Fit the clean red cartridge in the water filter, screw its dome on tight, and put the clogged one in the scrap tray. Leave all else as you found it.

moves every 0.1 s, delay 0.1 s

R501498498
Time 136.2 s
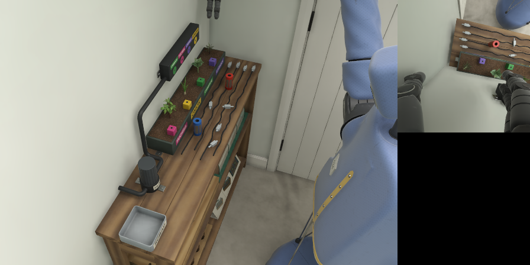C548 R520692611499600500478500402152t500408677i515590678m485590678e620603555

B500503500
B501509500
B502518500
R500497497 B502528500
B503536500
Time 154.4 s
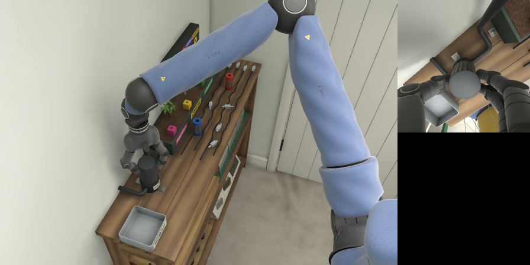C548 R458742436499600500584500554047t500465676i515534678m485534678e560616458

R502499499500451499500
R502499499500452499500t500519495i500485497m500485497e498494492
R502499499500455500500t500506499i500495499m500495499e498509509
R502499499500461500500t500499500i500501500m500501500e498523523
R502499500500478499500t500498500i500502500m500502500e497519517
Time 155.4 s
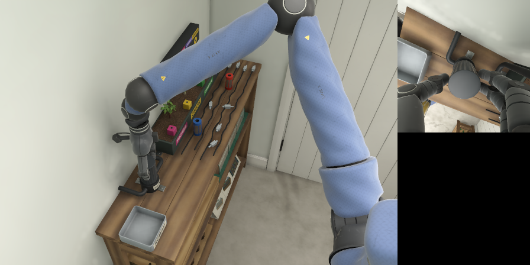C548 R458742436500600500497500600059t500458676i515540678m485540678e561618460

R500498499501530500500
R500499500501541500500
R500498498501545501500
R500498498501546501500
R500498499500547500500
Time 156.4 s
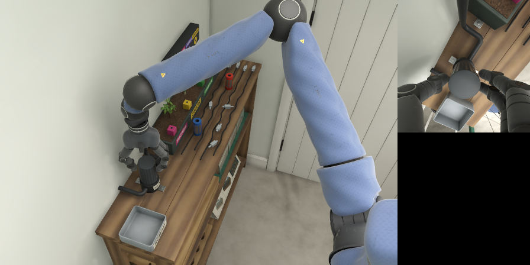C548 R458742436500600500600500494060t500458676i515540678m485540678e560630469

R500498499500547500500e498511508
R501499499501547500500
R501499499501547500500
R501498499501547500500e499512507
R501498499501547500500
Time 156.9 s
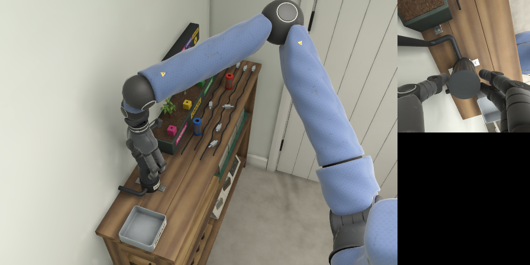C548 R458742436500600500557500418060t500458676i515540678m485540678e559634472

R501499500500547500500
R501498499500547501500e499510507
R502498499501547500500
R501499498501547500500e497510505
R500499498501546500500
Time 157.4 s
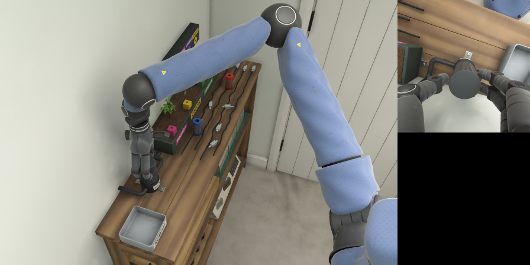C548 R458742436500600500470500404060t500458676i515540678m485540678e559638475

R501499499500545500500e500503501
R501498499500544500500
R502498499501543500500
R502498499501543500500e501496498
R501498498500543501500t500505500i500495500m500495500e502490495
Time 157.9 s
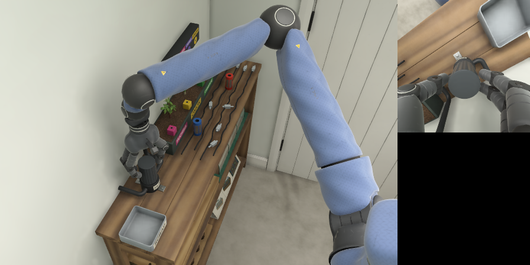C548 R459742437500600500409500459060t500458676i515540678m485540678e559638474

R501498498500542501500
R501498498500534500500i500495500m500495500
R501500499500518500500t500501500i500499500m500499500
Rt500514497i500490498m500490498
R501498499t500529491i500479494m500479494
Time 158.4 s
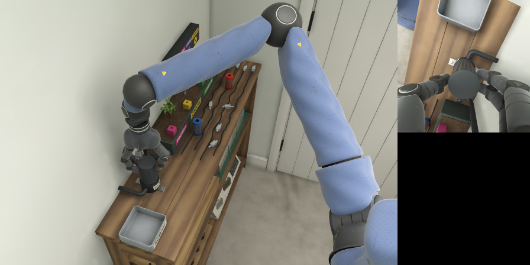C548 R459742436500600500400500507051t500462676i515536678m485536678e559637474

R501498499500493500500t500538484i500470490m500470490
R500498499500477500500t500535486i500472491m500472491
R500498499500463500500i500471491
R500498499500456500500t500533488i500473492m500473492
R500498499500454500500t500532488m500474492e499496497
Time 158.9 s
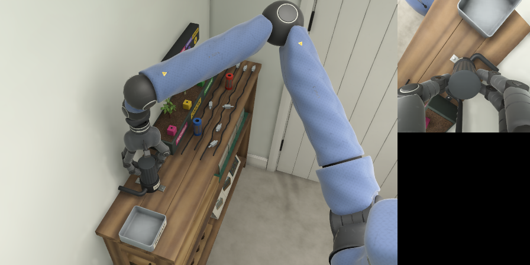C548 R459742436500600500409500459047t500465676i515534677m485534677e560634472

R500498499500453500500t500532489i500474493m500474493
R500498499500453500500t500531489i500475493m500475493
R500498499500453500500t500530489
R500498499500452500500t500530490i500476493m500476493e498495495
R500498499500453500500t500529490
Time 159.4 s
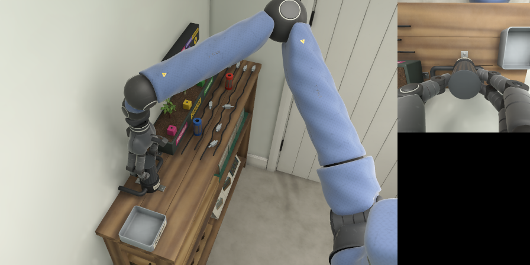C548 R458742437500600500468500405047t500465676i515534678m485534678e560630469

R500498498500453500500
R500498498500453499500
R500498498500453499500e498494494
R501498498499453500500
R501498498499453500500
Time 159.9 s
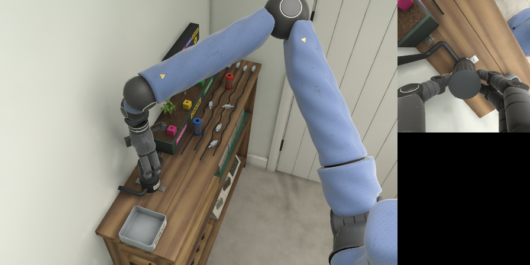C548 R458742436500600500562500421047t500465676i515534678m485534678e560624465

R501498498500453500500
R501498498500453500500e499492493
R501498498499453500500
R501498498499452499500
R502498498500452499500
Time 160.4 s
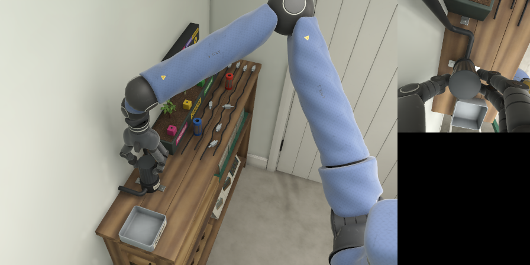C548 R458742436500600500600500501047t500465676i515534678m485534678e560618459

R502498499500451500500e499492492
R502498499499451500500
R502498499500451499500
R502498499500451499500
R502498499500451499500t500528491i500477494m500478494e497491488
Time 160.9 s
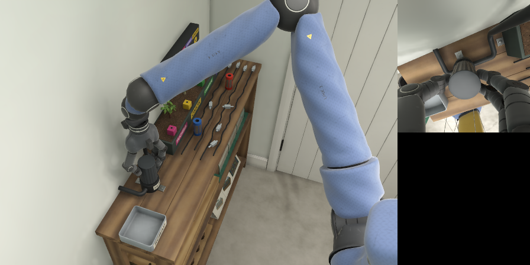C548 R458742436500600500558500581047t500465676i515534678m485534678e561611453

R502498499500453500500t500514497i500489498m500489498e498503502
R502498499500456500500t500499500i500499500m500499500e499519519
R502499500500469500500t500498500i500501500m500501500e498521521
R501499500500487500500t500498500i500502500m500502500
Rt500498500i500504500m500504500
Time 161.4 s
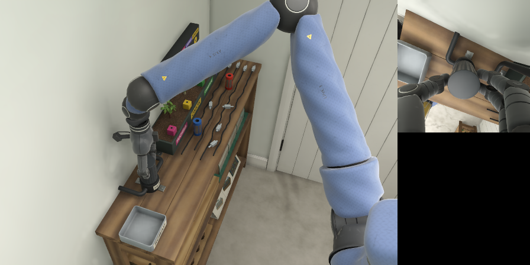C548 R458742436499600500498500600052t500461676i515536678m485536678e561615458

Rt500498500i500504500m500504500
hold
R501498499500505500500i500502500m500502500e497509507
R501498499500521500500t500499500m500502500e497516513
R500499499501536500500t500499500i500501500
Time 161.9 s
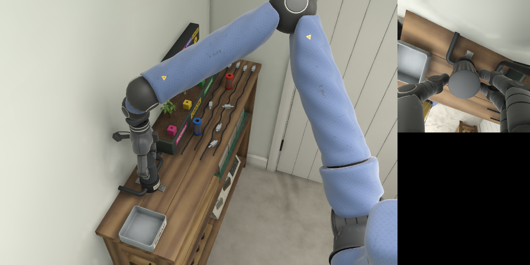C548 R459741436500600500512500599058t500459676i515540678m485540678e561618460

R500499499501543500500i500501500e496514511
R500497498501546500500
R500498499500547500500
R500498499500547500500e498514510
R500498499501547500500
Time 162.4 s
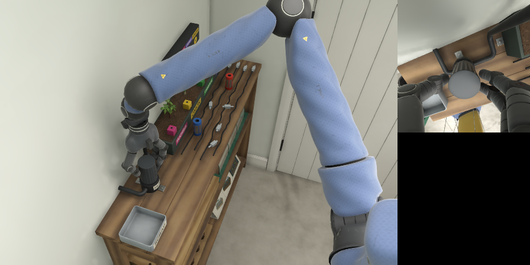C548 R458741436500600500578500562059t500458676i515540678m485540678e560623464

R500499499501547500500
R500498499501547500500e498513510
R501498499501547500500
R501499499501547500500
R501499499501547500500
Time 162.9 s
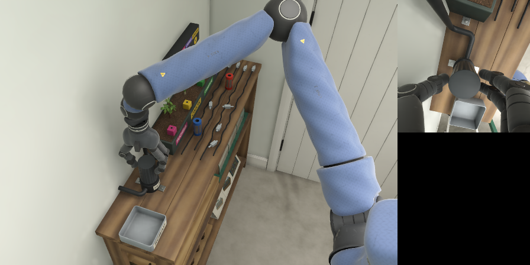C548 R458741436500600500597500476059t500458676i515540678m485540678e560628468

R501498499500547501500e499513509
R501498499500547501500
R501499500500547500500e498512507
R501499499501546500500
R501498499501546500500e497510506
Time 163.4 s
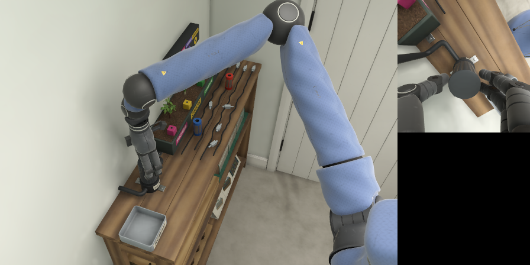C548 R458741437500600500541500409059t500458676i515540678m485540678e560633472

R501498499501547500500
R501499499500547500500
R502499499500547500500e498511506
R502498499500546500500
R501498498501544500500
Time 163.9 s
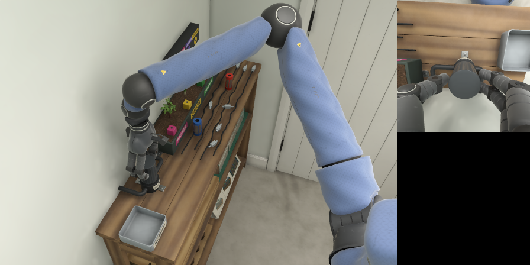C548 R459741437500600500454500411059t500458676i515540678m485540678e559637474

R501498498501544500500
R501499498501545500500
R501499499500546501500
R501498499500545501500e502494497
R501498499500544500500
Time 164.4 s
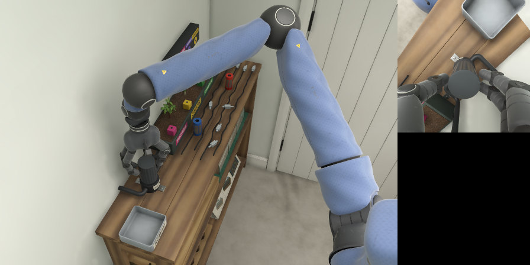C548 R459741436500600500403500477059t500458676i515540678m485540678e559639475

R501498497501543500500t500504500i500495500m500495500e499496497
R501499498501542500500
R500498498500532500500t500504500i500495500m500495500
R501498499500515501500t500504500i500495500m500495500
R501498499t500506499i500495499m500495499
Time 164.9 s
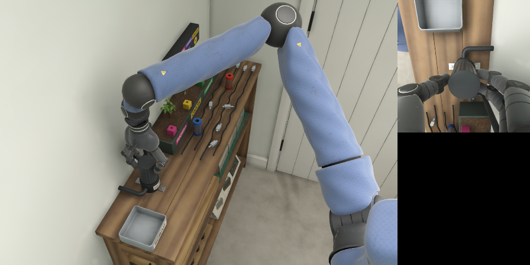C548 R459741436500600500411500546051t500462676i515536678m485536678e559637474

Rt500521494i500484496m500484496
R501499499500490500500t500534487i500473491m500473491
R501499499500473500500t500538485i500470490m500470490
R500498499500461500500
R500498499500456499500t500536486i500471491m500471491e499496497
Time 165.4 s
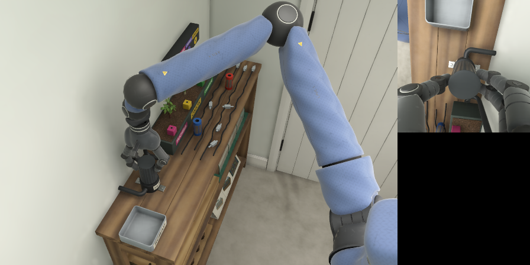C548 R459741436500600500401500512047t500465676i515534677m485534677e560635473

R500498500500453499500t500534487i500473492m500473492
R500498500499453500500
R501498499499453500500t500533488i500474492m500474492
R500498499500453500500e499494495
R500498499500453500500
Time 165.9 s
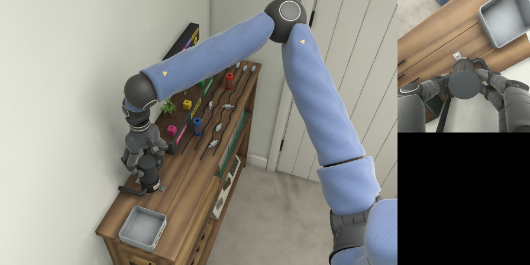C548 R459741436500600500429500430047t500464676i515534677m485534677e560630470

R500498499500453500500
R500498499500453500500e498493494
R500498499500453500500
R500498499500453500500
R500498499500453500500e498493494
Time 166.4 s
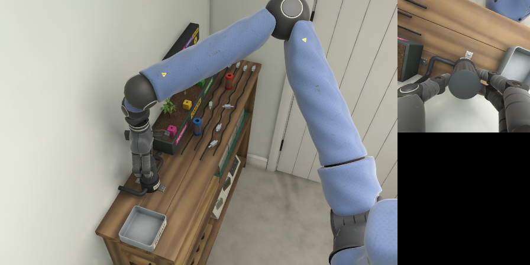C548 R458741437500600500511500401047t500465676i515534678m485534677e561625466

R500498498500453500500
R501498498500453500500
R501498498500453499500
R501498499499453499500e498494493
R501498498499453500500
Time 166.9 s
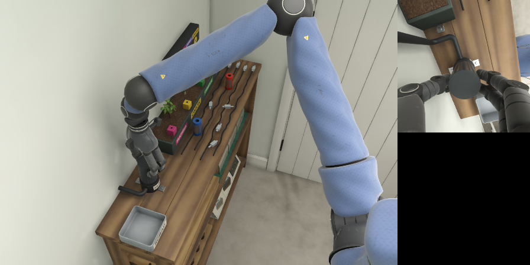C548 R458741436500600500580500440047t500465676i515534678m485534677e560620462

R501498498500452500500
R501498498500451500500
R501498498499451499500
R502498499499451499500e497492490
R502498499500451500500
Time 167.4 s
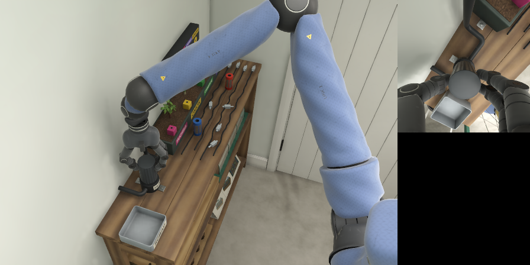C548 R458741436500600500593500537047t500465676i515534678m485534677e561613455

R502497499500451500500
R502497499500450499500
R502497499500451499500e496490487
R502496499500453500500t500532489i500475493m500475493e499502502
R502497499500456500500e500518520
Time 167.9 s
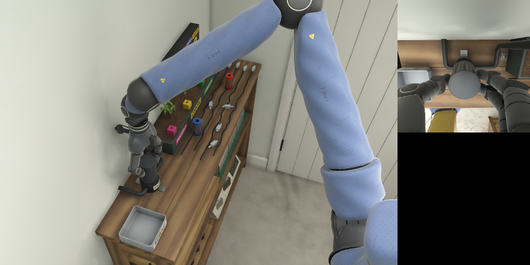C548 R458740436500600500525500597047t500465676i515534678m485534677e561608449

R501497500500469500500e499522524
R500495500500487500500e498516516
Re497508507
Rt500531490m500475493
Rt500530490i500475493
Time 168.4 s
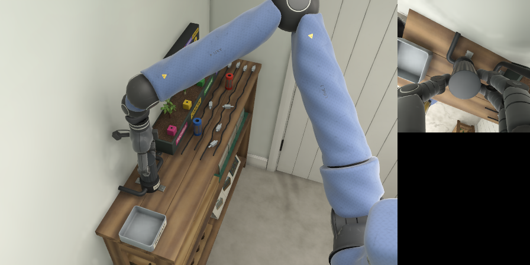C548 R458739436500600500497500600047t500465676i515534678m485534678e562614456

Ri500476493m500476493
R501498499t500529490
R501493499e499505504
R500486498e501509509
R500475499e503510511
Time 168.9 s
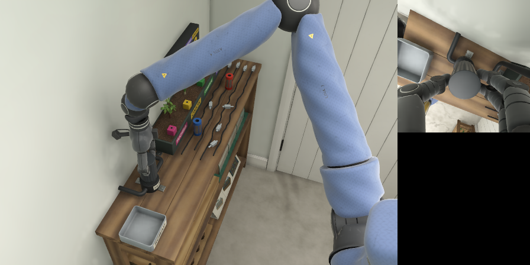C548 R458737436500600500498500600047t500465676i515534678m485534678e563615458

R501464499e505501503
R507462498500501500500e510492497
R515467497e516490497
R528479497500502499500e524495504
R540491497e532502513
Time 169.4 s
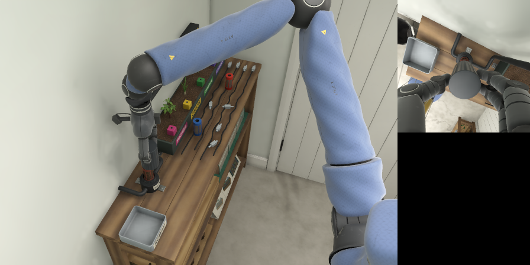C548 R465721435499600500500500600047t500465676i515534678m485534678e572612459

R543503498500501500500e533509518
R540515498500502500500e527514520
R529527497e514518519
R516536497500501499500e500520517
R507542498500501499500e491521515
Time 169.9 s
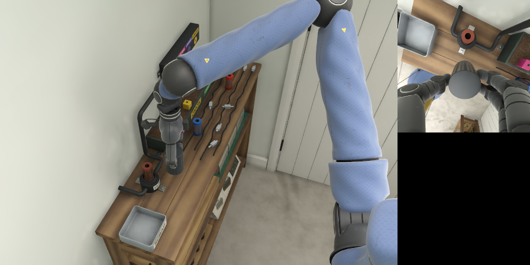C548 R483732434499600500502500600047t500465676i515534678m485534678e584620469

R503543499500502499500e487521514
R502537499e488519512
R501528499t500527491i500478494m500478494
R501520499500501501500t500513497i500489498m500489498
R501513498t500499500i500500501m500500501
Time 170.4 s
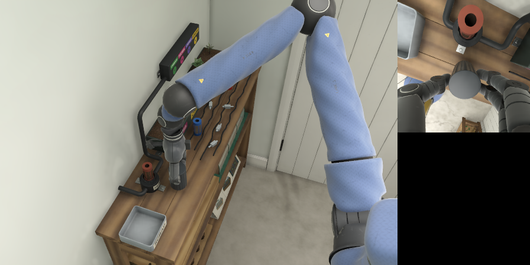C548 R483751434500600500505500600047t500464676i515534678m485534678e579627474

R501507499t500498500i500501500m500501500
R501502499t500498500i500502500m500502500
Rt500498499i500504499m500504499
Rt500497500
R500498499i500503500
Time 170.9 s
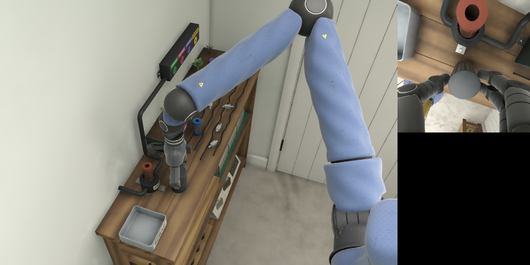C548 R483753434500600500505500600055t500461676i515538678m485538678e578628474

Ri500502500m500502500
hold
R501493499i500501500
R501486499
R501476499t500499500
R501466499e509490494
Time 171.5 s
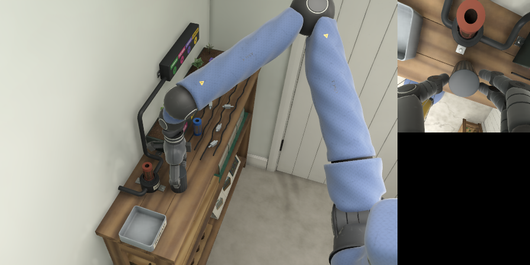C548 R483749434500600500505500600059t500459676i515540678m485540678e580626473

R495462499501499500500e505487491
R486465499i500499500e496486488
R473475499500498499500t500504500i500495500m500496500
R461489500
R456499500500498500500i500495500m500496500
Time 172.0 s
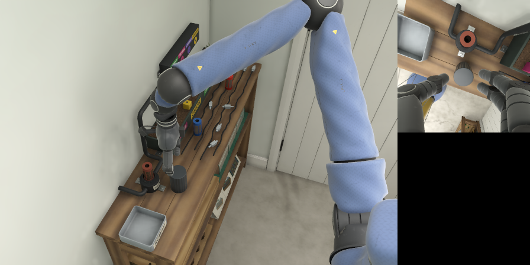C548 R477734435500600500503500600058t500459676i515539678m485539678e578619467

R460504500500498501500t500504500i500495500m500496500
R472510500500498501500m500496500
R487518500500498501500t500504500i500496500m500495500e482512503
R496522500501498501500t500511500i500489500m500489500e489515509
R500521500i500489500m500489500e492518512
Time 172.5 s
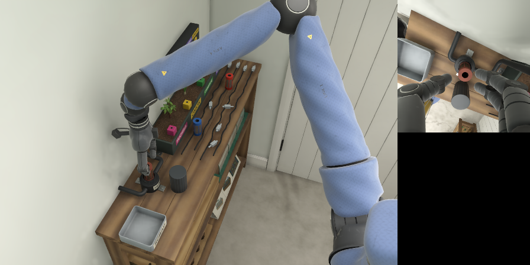C548 R459738435501600500499500600045t500465676i515532678m485533678e562619461

R501514498500499501500t500511500i500488500m500489500e495517512
R501505498t500509500i500495500m500496500
Rt500498501i500501500m500496501
Rt500507497i500492497m500494498
Rt500521490i500480492m500483493
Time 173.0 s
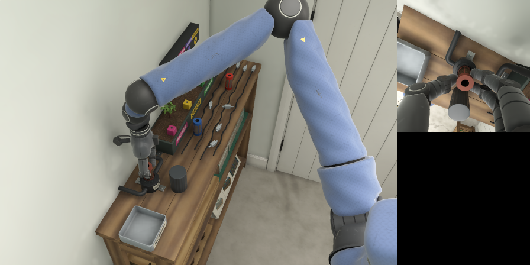C548 R458745435500600500498500600024t500476677i515524679m485522678e560624465

Rt500534482i500470487m500474487
Rm500475489
Rt500527488i500476491m500480492
Rt500523490i500479492m500482493
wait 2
R501492499
R501485499
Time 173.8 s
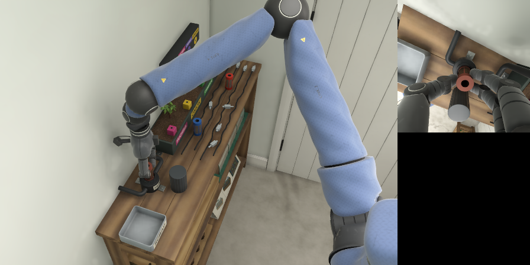C548 R459745436500600500498500600020t500478675i515521678m485520677e560624465

R501479498t500527487i500476490m500479491
R501475497t500531485i500473489m500476490
R500466494t500534482i500470487m500473488
R500465489e501489491
R500478475
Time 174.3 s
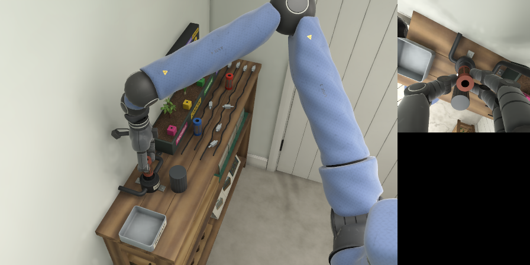C548 R459734435500600500497500600020t500478675i515521678m485520677e563619461

R500491461501500499500t500533483
R500497451t500531485i500472488m500475489
R500498447501500500500t500526488i500476490m500479491e480503492
R500499447t500525489i500477491m500480492e477512498
R501503450500500500500t500528486i500474489m500477490e476507493
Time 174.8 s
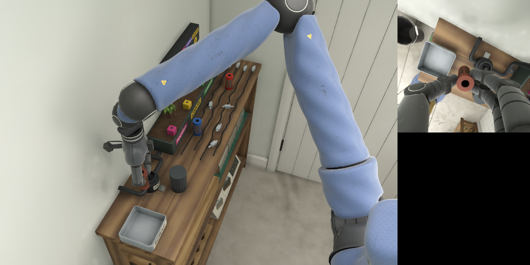C548 R458728413500600502497498600020t500478675i515521678m485520677e556614454

R501511456t500532484i500472488m500474488e476504490
R501522464500500500500t500533483i500470487m500473488e473516500
R500533479e473530511
R500541492500500500500t500531485i500472488m500474489e478531513
R501538499t500526488i500476490m500479491e484524510
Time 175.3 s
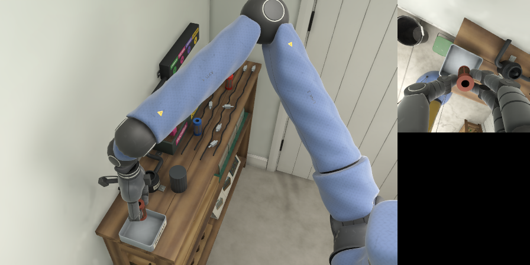C548 R457741392500600503498497600020t500478675i515521678m485520677e540624453

R502529498t500520492i500482494m500484494e489517507
R502520498t500508497i500493498m500493498e492512506
R501513499t500499500i500501500m500501500
R501506499t500498500i500502500m500502500
Rt500498500i500503500m500503500
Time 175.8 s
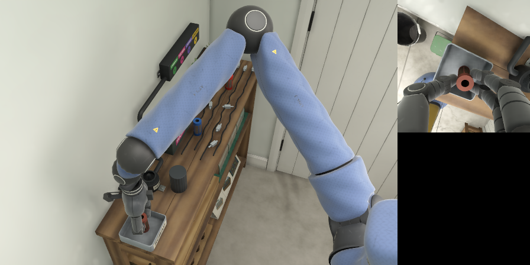C548 R457754392500600503497497600024t500476675i515523678m485522678e536629455

Rt500497500i500503500m500503500
Rt500492501i500508500m500509500
Ri500507500
Rt500496501
Rt500498500i500501500
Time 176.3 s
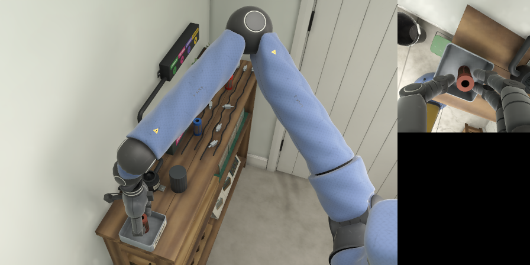C548 R457754392500600503498497600040t500468676i515531678m485530678e536629455

Rt500499500
R500497499
R500490499
R501480499
R501468500e512490499
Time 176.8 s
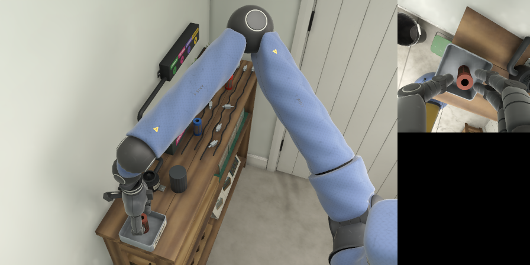C548 R457750392500600503498497600042t500467676i515531678m485532678e538627455

R502461503e516488500
R507469515e521492507
R512482527e525498516
R517493539500501500500e529506523
R520497546e533510527
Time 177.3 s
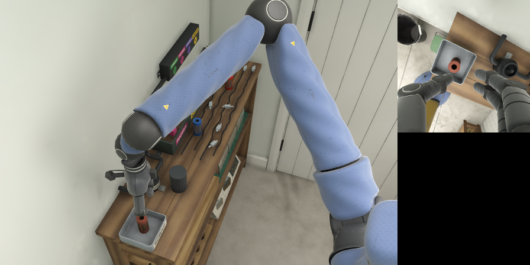C548 R461738401500600503498497600042t500467676i515531678m485532678e547623458

R522498548501503500500
R522498548501506500500e537501517
R521498548501507500500e538498514
R521497548500506500500e537495509
R521499548500506499500e535497509
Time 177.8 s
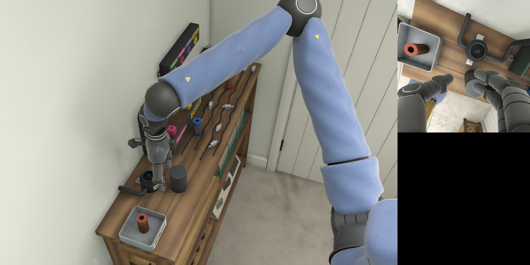C548 R474738431499600502507498600042t500467676i515531678m485532678e573625470

R521498548501507500500e534495505
R521498549501507500500e533499506
R522497548501507500500e531500506
R522499549501507500500e528498503
R521498549501506500500e525500503
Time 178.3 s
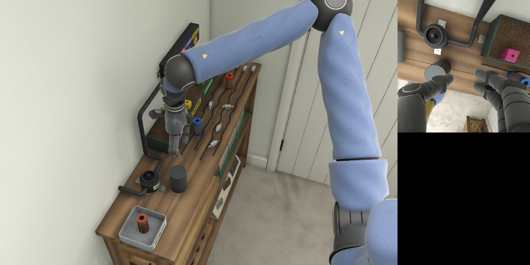C548 R485738456500600501519499598042t500467676i515531678m485532678e589624473

R521498548501506500500e522496498
R520497549501507500500e520496498
R521496549502507500500
R521498548501507500500e516501502
R521498549501507500500e511494495
